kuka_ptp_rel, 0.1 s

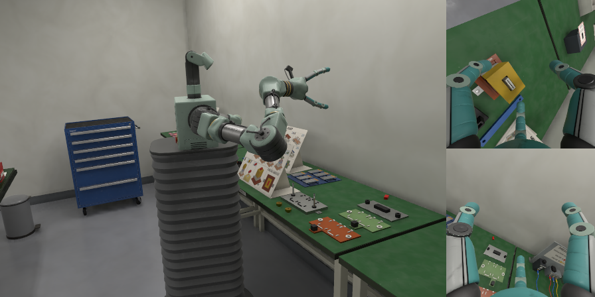R joints 72 66 -35 140 -155 78 -59, 505 -241 1387, 94 32 -7, 33 -94 3, 142, tips 0 -82 147, 71 41 147, -71 41 147. L joints 24 83 -45 71 73 -88 -50, 292 821 947, -17 63 -76, -19 73 65, 108, tips 0 62 147, 54 -31 147, -54 -31 147. Torso joints 456. Base. Camera -79 -1543 1504, 14 96 -24, 99 -15 -6

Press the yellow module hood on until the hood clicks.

L: GRIP(105.8)
L: SET_index({index_x -4.2, index_y 2.3, index_z -0.6})
L: SET_middle({middle_x 3.5, middle_y 2.1, middle_z 0.0})
